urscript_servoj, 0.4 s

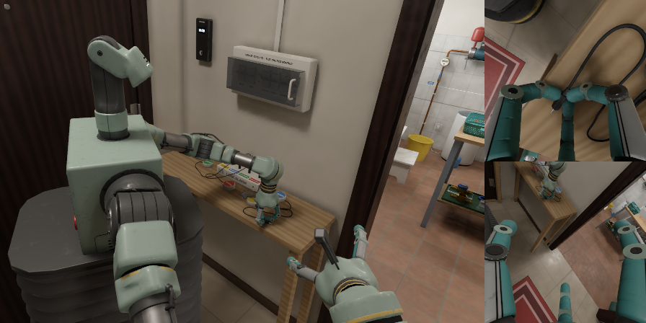R joints -9 64 46 115 -91 99 -159, 373 -384 1134, 50 73 -46, 85 -52 8, 142, tips 0 -82 147, 71 41 147, -71 41 147. L joints 63 27 -75 81 101 -107 -2, 543 158 802, 0 0 -100, -6 100 0, 7, tips 0 11 130, 12 -8 132, -10 -1 130. Torso joints 381. Base. Camera -2 -707 1569, 40 80 -45, 91 -41 7
servoj([-0.1506, 1.1198, 0.8077, 2.0144, -1.5929, 1.7337, -2.7837]) # right
rq_move(0) # right
set_thumb([0.000, -0.082, 0.147]) # right
set_index([0.071, 0.041, 0.147]) # right
set_middle([-0.071, 0.041, 0.147]) # right
servoj([1.1061, 0.4780, -1.3134, 1.4203, 1.7545, -1.8610, -0.0265]) # left
rq_move(242) # left
set_thumb([0.000, 0.011, 0.130]) # left
set_index([0.012, -0.008, 0.132]) # left
set_middle([-0.010, -0.001, 0.130]) # left
set_torso([0.381])
set_base([0.000, 0.000, 0.0000])

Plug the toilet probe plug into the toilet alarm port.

servoj([1.2185, 0.5136, -1.3009, 1.4789, 1.7831, -1.9414, -0.1292]) # left
rq_move(255) # left
set_thumb([0.000, 0.007, 0.127]) # left
set_index([0.001, -0.001, 0.123]) # left
set_middle([0.000, 0.000, 0.124]) # left
set_base([0.000, 0.000, -0.0002])
